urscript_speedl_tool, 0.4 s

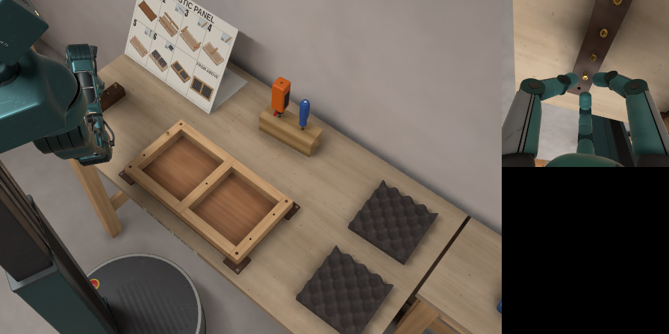R -514 1271 1097, 0 100 0, 63 0 -78, 23, tips 0 -20 152, 17 10 152, -17 10 152. Base. Camera 1351, 0 84 55, 100 0 0

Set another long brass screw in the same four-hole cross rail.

speedl(in_tool([-0.001, 0.001, 0.043, 0.00, 0.00, 0.00]), a=5)
rq_move(215)
set_thumb([0.000, 0.000, 0.000])
set_index([0.000, 0.000, 0.000])
set_middle([0.000, 0.000, 0.000])
set_base([0.000, 0.000, 0.000])
